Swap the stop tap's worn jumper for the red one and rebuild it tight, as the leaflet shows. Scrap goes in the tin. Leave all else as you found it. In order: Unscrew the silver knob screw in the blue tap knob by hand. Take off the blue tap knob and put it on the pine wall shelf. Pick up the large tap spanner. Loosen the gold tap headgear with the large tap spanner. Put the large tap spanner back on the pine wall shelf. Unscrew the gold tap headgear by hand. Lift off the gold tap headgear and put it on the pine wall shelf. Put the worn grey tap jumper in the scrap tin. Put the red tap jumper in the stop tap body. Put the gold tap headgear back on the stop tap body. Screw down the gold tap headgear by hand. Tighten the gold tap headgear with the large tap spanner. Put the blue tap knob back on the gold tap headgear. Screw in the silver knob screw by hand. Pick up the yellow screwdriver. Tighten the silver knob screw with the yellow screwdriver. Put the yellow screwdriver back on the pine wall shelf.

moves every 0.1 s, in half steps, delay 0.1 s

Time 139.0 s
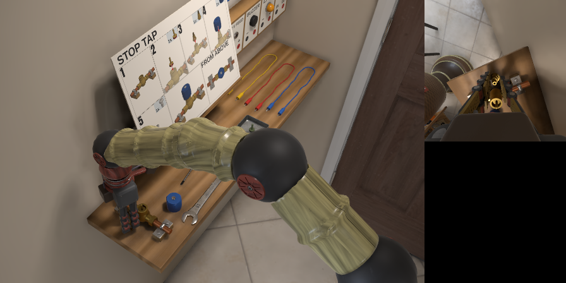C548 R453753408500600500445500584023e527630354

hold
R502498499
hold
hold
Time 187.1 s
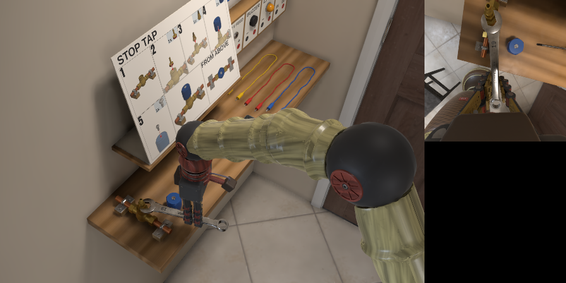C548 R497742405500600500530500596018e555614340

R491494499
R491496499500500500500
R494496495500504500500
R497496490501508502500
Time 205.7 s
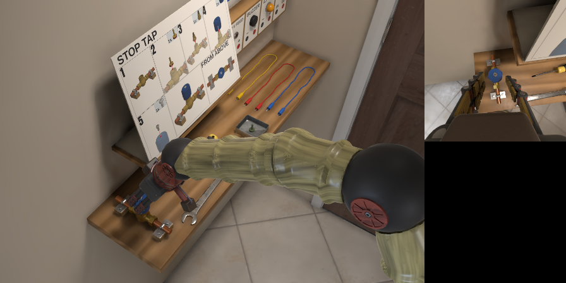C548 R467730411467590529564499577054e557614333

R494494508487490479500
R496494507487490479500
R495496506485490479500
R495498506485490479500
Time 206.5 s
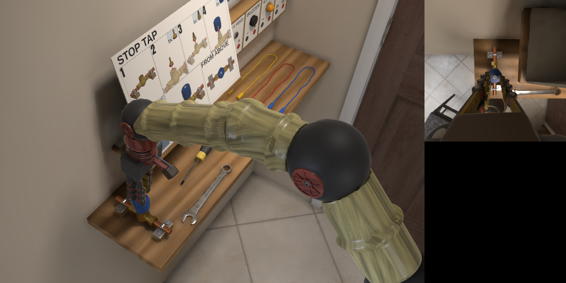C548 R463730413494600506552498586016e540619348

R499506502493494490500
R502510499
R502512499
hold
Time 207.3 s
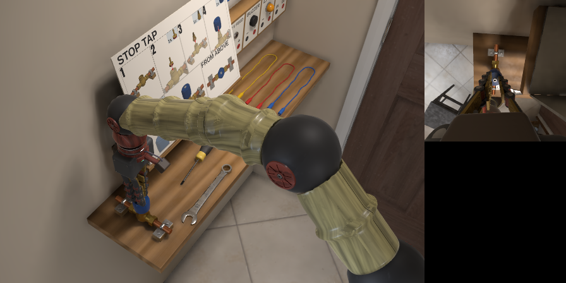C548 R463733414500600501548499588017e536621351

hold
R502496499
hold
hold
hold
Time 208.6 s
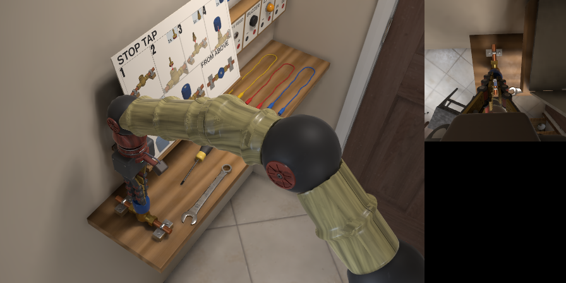C548 R463733414500600502570499572007e536621351

R501498498501606502500
R501498498501608502500
R501498498501608502500
R501498498501608502500
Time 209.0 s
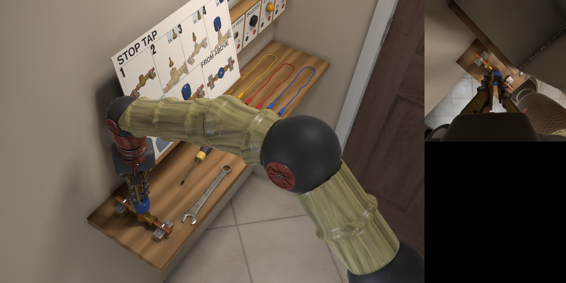C548 R463733414501600502600499503007e536621351

R501498498501608502500
R501498498501608504500
R501498498501608504500
R502498499501606502500
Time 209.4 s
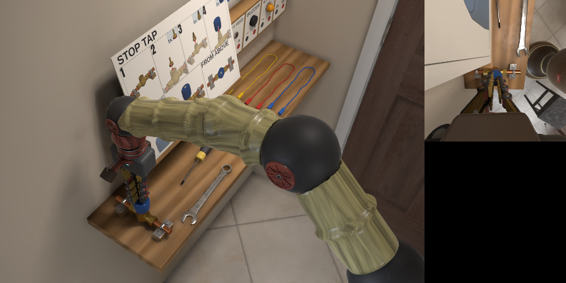C548 R463733414501600502573501432007e536621351

R500498500501606502500
R502498499501608502500
R502498499501608504500
R502498499501608502500
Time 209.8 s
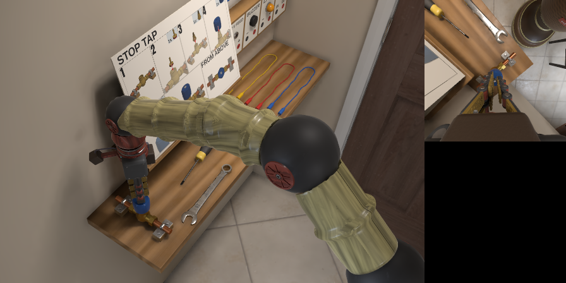C548 R463733414501600501505501400007e536621351

R502498499501604502510
R502498499501572502500
R502498499502532501500
hold
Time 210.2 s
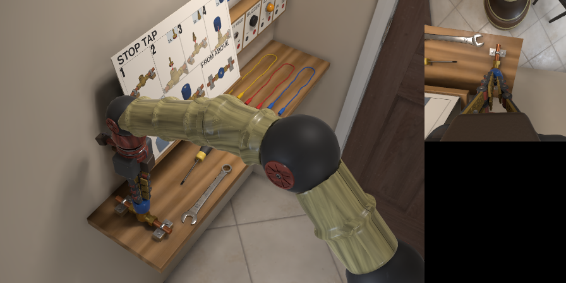C548 R463734414500600502454502411012e536621351

R501496498500500500500
hold
hold
hold
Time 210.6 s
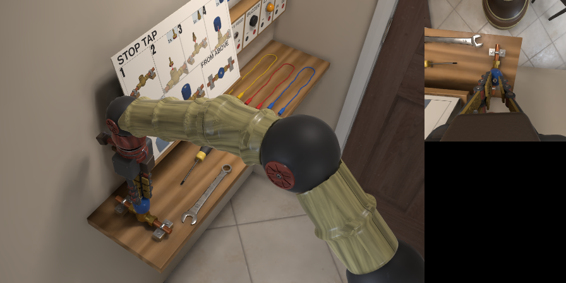C548 R463734414500600501454502411018e536621351

R502496499500456500500
R502496499499414498500
R504496499499394498500
R502496499499392498500
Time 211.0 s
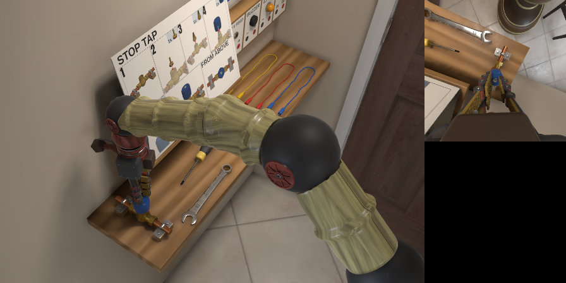C548 R463733414501600501492501400017e536621351

R502496499500392500500
R502496499500392500500
R504496499499392498500
R504496499499392498500
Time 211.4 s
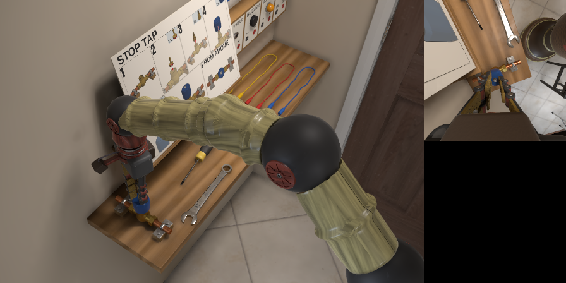C548 R463733414500600502571501430017e536621351

R501496498499392498500
R502496499499392498500
R502496499499392498500
R502498499500392500500
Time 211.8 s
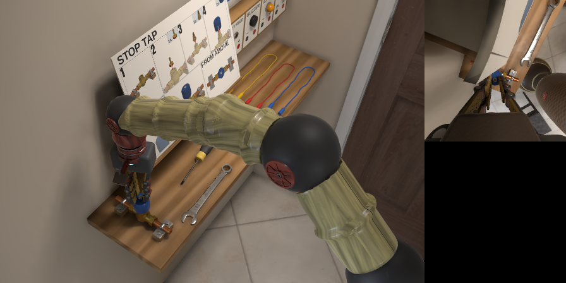C548 R463733414501600501600499491017e536620351

R502496499500392500500
R502496499501392498500
R502496499501392498500
R499498498499392498500
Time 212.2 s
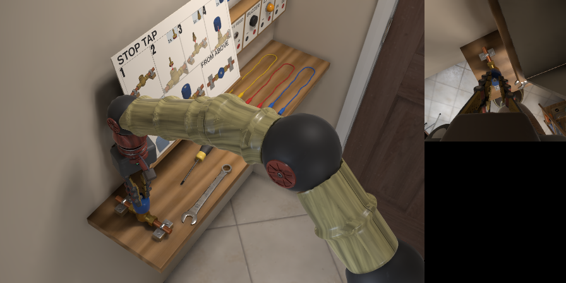C548 R463733414500600502577498564017e536620351

R501496498499392498500
R502496499499392498500
R502496499499392498500
R502496499499392498500
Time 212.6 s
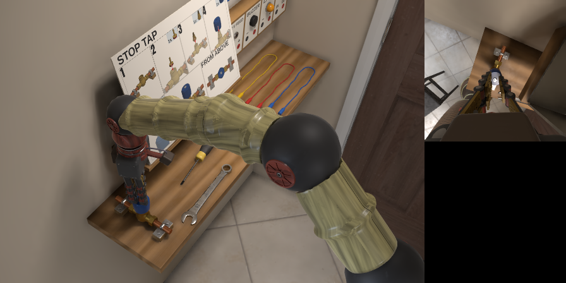C548 R463733414500600502510498599017e536620351

R501498498500392500500
R501498498500392500500
R501498498499392498500
R499496498501400498491
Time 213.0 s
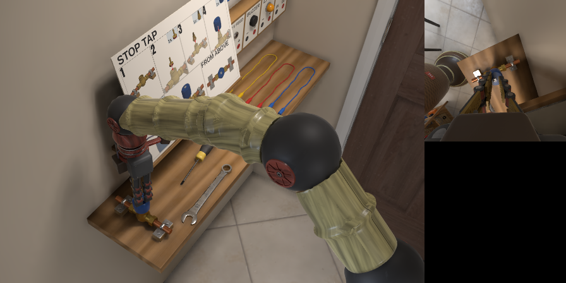C548 R463733414500600501437499578017e536620351

R500498500502436499500
R502496499500474500500
hold
hold
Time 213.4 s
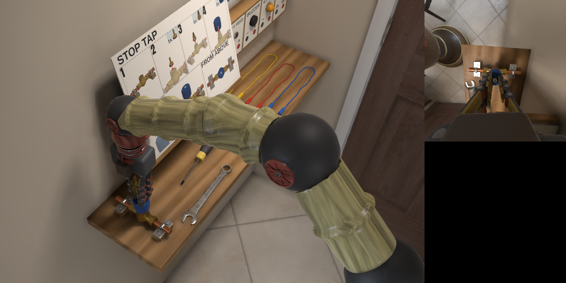C548 R462733414500600501412500548012e536620351

Re498510501
R501498498500502500497
hold
R501498498500506500500
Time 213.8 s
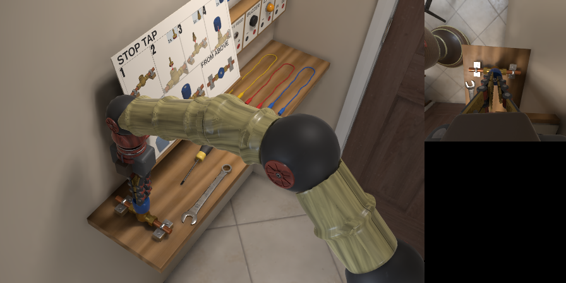C548 R462733414500600501413500549008e536621351

R502498499501542502500
R504498499501582502500
R504498499501604502500
R504498499501608502500
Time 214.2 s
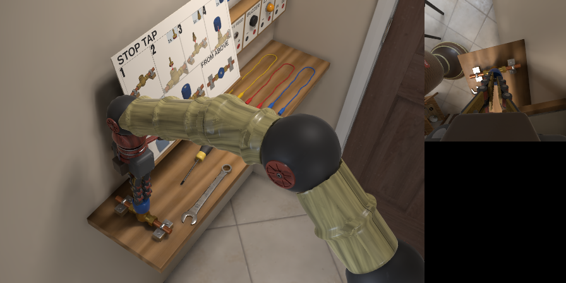C548 R462733414500600502437499578008e536621351

R504498499501608502500
R503498497501608502500
R501498498499608502500
R501498498499608502500
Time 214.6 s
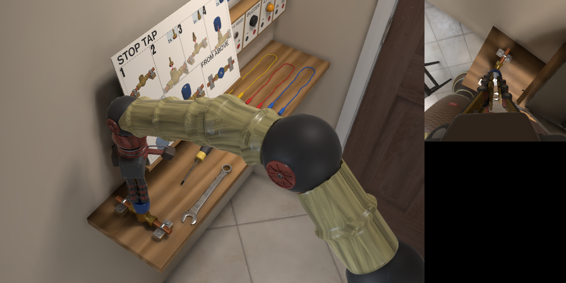C548 R463733414500600503510497599007e536620351

R501498498499608502500
R501498498499608502500
R501498498499608502500
R501498498501608502500
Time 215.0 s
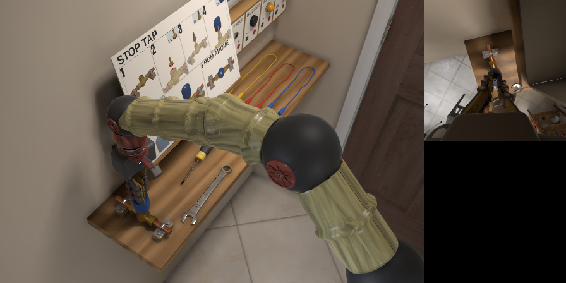C548 R463733414500600502583499556007e536620351

R501498498501608502500
R501498498501608502500
R501498498499608502500
R501498498501608504500
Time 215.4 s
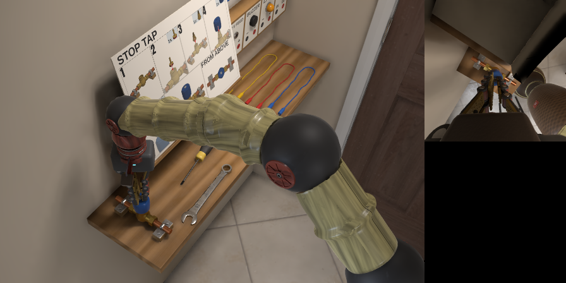C548 R463733414501600502598499481007e536620351

R501498498501608504500
R501498498501608502500
R500498500499608502500
R500498500501608502500
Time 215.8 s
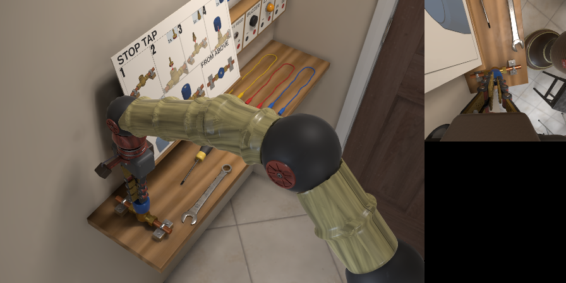C548 R463733414501600501556501417007e536620351

R502498499501608502500
R502498499501608502500
R502498499501608502500
R502498499502602501510
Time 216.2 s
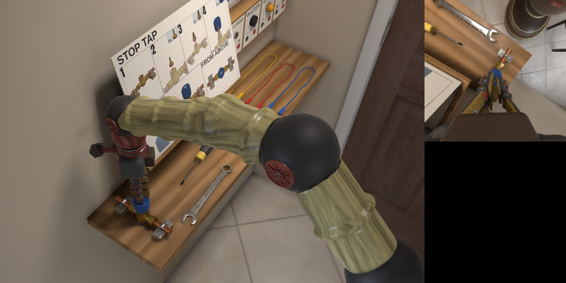C548 R463733414501600501482501402007e536620351

R502498499502566501500
Re495512504
hold
hold
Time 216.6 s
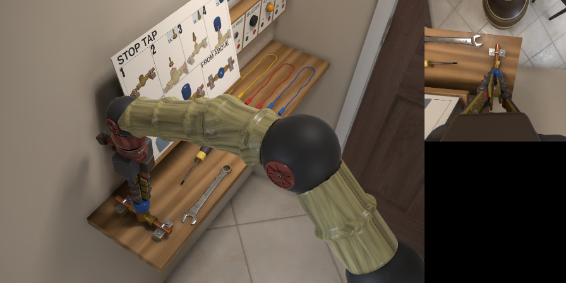C548 R462733414500600502454502411007e536620351

R502498499500500500500
hold
hold
hold
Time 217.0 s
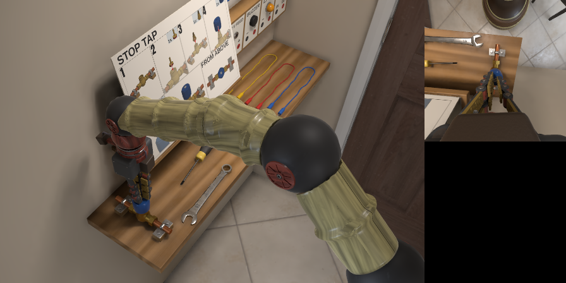C548 R462733414500600502454502411017e536621351

hold
hold
hold
R502496499500456500500
R502496499500412500500
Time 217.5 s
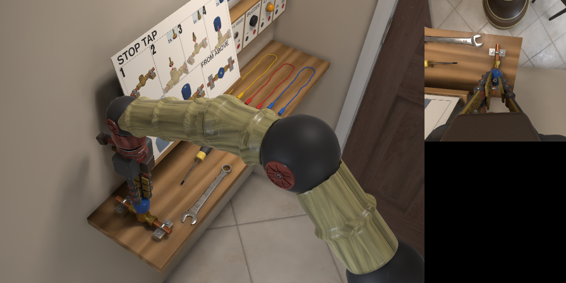C548 R463733414501600502457502410017e536621351

R502496499499394498500
R503496497499394498500
R501496498499392498500
R502496499499392498500
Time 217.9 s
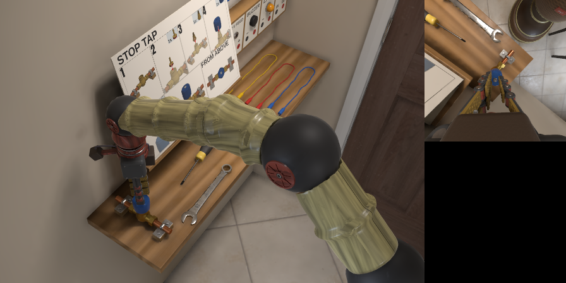C548 R463733414500600502530501405017e536621351

R502496499499392498500
R504496499499392498500
R504496499500392500500
R502496499500392500500
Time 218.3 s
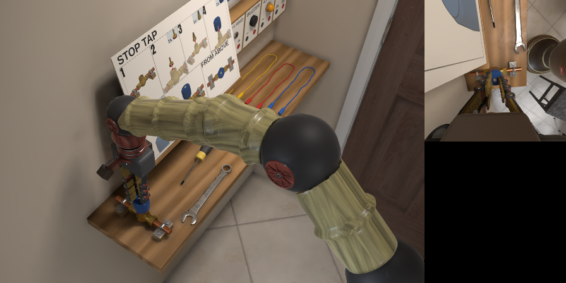C548 R463733414501600502589500454017e536620351

R502496499499392498500
R502496499499392498500
R500498500499392498500
R502498499501392498500
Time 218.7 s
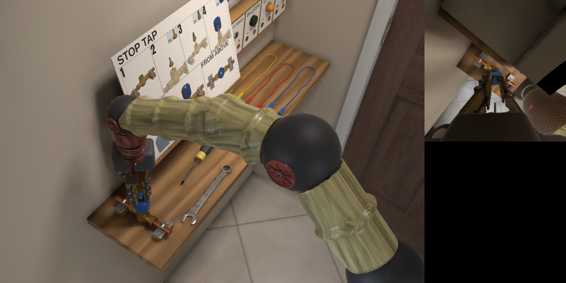C548 R463733414500600501598499520017e536620351

R502496499501392498500
R501496498499392498500
R501496498499392498500
R502498499499392498500
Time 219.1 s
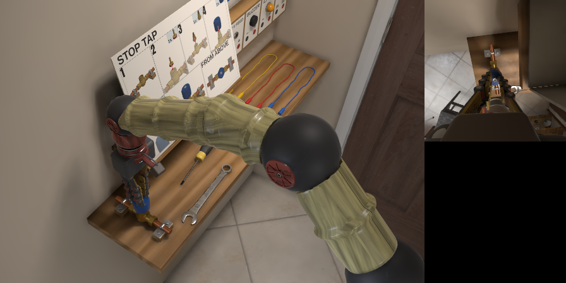C548 R463733414501600502555498583017e536620351

R502496499499392498500
R502496499499392498500
R499496498500392500500
R499498498500392500500
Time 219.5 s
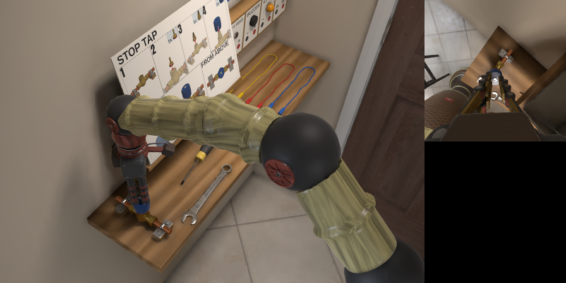C548 R463733414501600502471499596017e536620351

R502498499499392498500
R502498499499400498491
R501498498500436500500
R501496498
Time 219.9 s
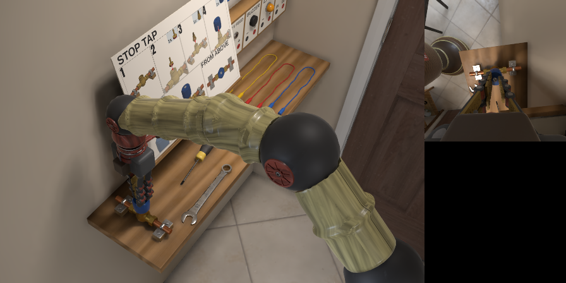C548 R462733414500600501415500552017e536620351

R501496498502496499500
R502496499
R502496499500500500500
R502498499500508500500
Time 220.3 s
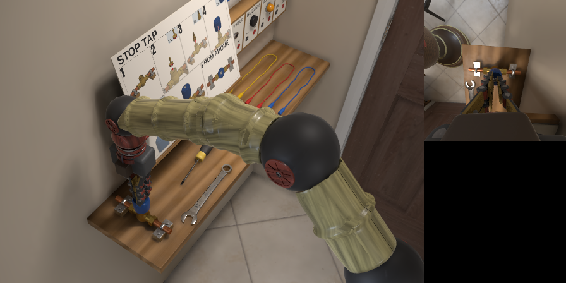C548 R462733414500600502412499548008e536620351

R502498499501544502500
R504498499501582502500
R504498499501604502500
R502498499501608502500
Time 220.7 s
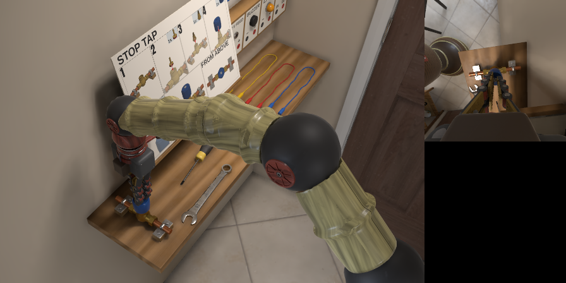C548 R462733414500600502430499572008e536620351

R504498499501608502500
R504498499499608502500
R501498498499608502500
R501498498501608502500
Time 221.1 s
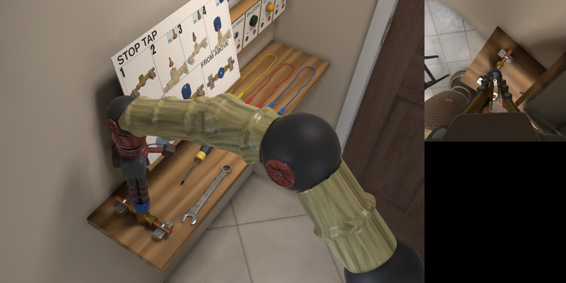C548 R463733414500600502501498600008e536620351

R501498498501608502500
R501498498501608502500
R501498498501608502500
R501498498501608502500
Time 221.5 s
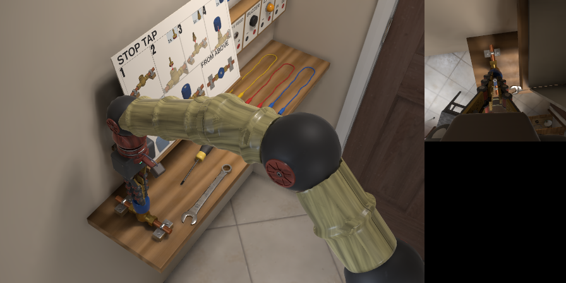C548 R463733414501600502578498563008e536620351

R501498498499608502500
R501498498499608502500
R501498498501608502500
R501498498501608502500
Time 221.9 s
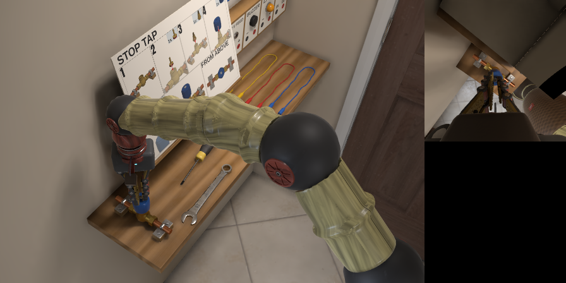C548 R463733414501600501600499490008e535620351

R501498498501608504500
R502498499501608504500
R502498499501608502500
R502498499501608502500
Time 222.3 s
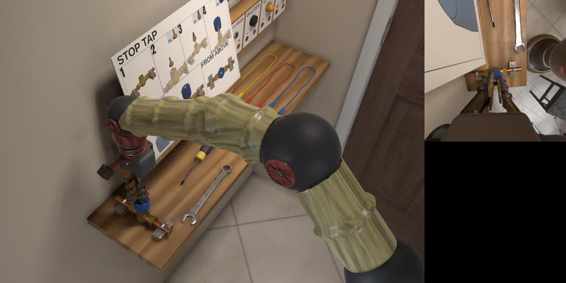C548 R463733414500600502571501430008e536620351

R502498499501608502500
R502498499501608502500
R502498499501608502500
R502498499501600502509
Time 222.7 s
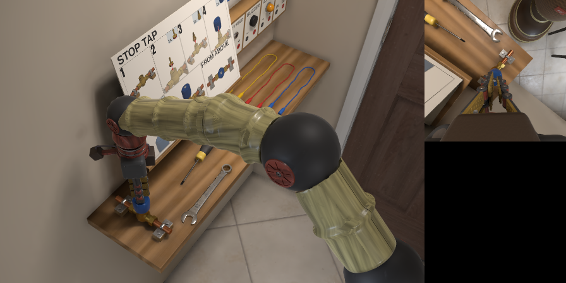C548 R463733414500600501501501400008e536620351

R502498499501564502500
R502498499500526500500
hold
Re498514499
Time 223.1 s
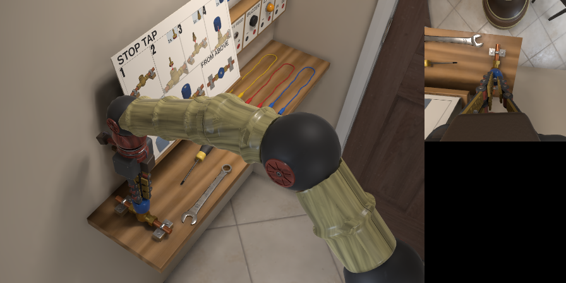C548 R463734414500600501454501411017e535620351

hold
hold
hold
R502498499500456500500
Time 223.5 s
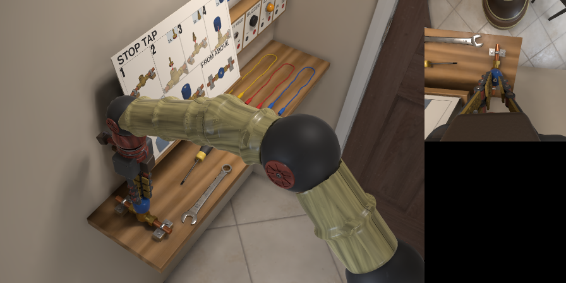C548 R463733414500600501454501411017e536621351

R501496498500412500500
R501496498501394498500
R504496499501392498500
R502496499499392498500
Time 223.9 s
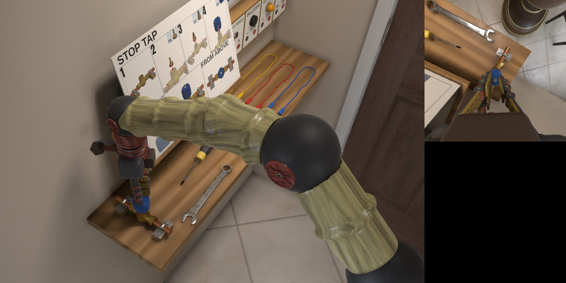C548 R463733414501600502511502401017e536620351

R502496499499392498500
R502496499499392498500
R504496499499392498500
R502496499499392498500
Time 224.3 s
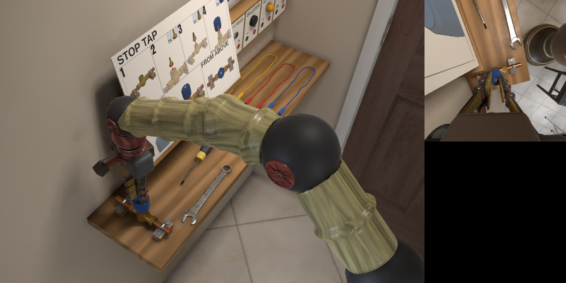C548 R463733414501600502572501430017e536620351

R502496499499392498500
R502496499499392498500
R502496499499392498500
R502498499499392498500
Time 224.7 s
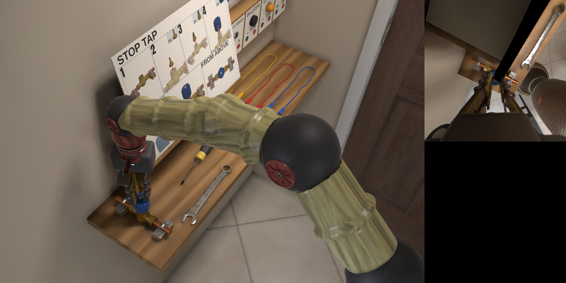C548 R463733414501600502600499501017e536620351

R502498499499392498500
R502496499499392498500
R501496498500392500500
R501496498500392500500
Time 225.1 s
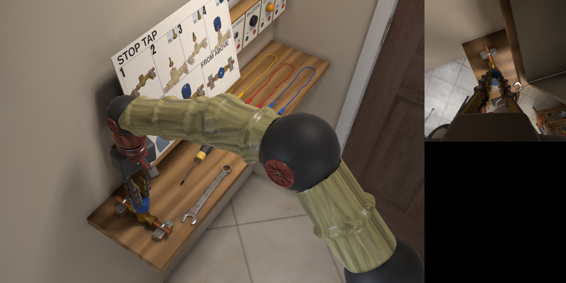C548 R463733414501600502570498571017e536620351

R502496499499392498500
R500496500499392498500
R500498500499392498500
R501496498501392498500
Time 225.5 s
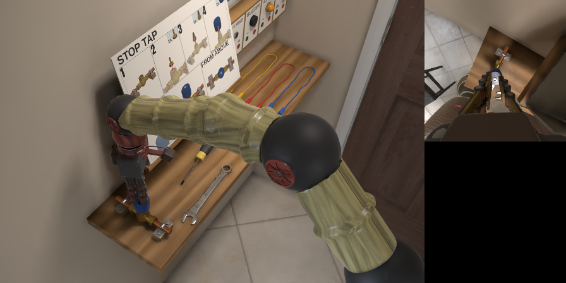C548 R463733414500600501490499599017e536620351

R501496498502392499500
R501496498500392500500
R502498499499400498491
R502498499499436498500
